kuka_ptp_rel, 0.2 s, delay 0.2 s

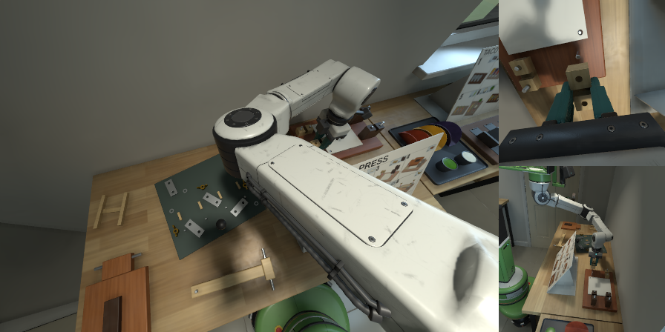R joints -28 71 97 92 -70 -84 -156, 762 -176 119, 0 0 -100, -100 -1 0, 29. Torso joints 578. Base. Head -17 63. Camera 503 176 619, 43 -13 -89, -29 -96 0

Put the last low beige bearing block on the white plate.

PTP_REL {A1 0.06, A2 -0.02, A3 -0.01, A4 -0.01, A5 0.01, A6 -0.01, A7 -0.05}
GRIP(19.5)
